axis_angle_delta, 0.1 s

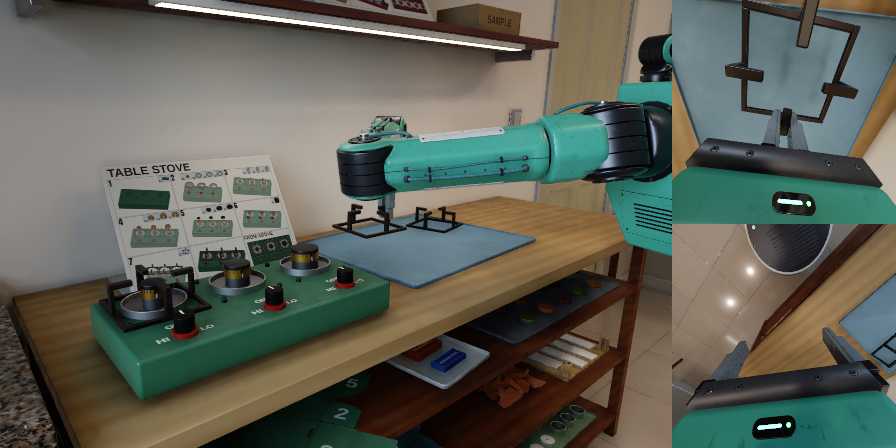R 342 -199 295, 0 0 -100, 28 96 0, 110. L 558 411 105, 1 0 -100, 96 28 0, 11. Base. Camera -522 961 381, 91 -35 -24, -36 -93 0

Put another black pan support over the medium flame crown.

right position: -0.1 0.1 0.1; rotation: 0.17 -0.98 0.12 0.1
left position: -2.6 3.9 2.7; rotation: 0.42 0.26 0.87 0.3; gripper: 0.0
base: 0.0 0.0 0.0
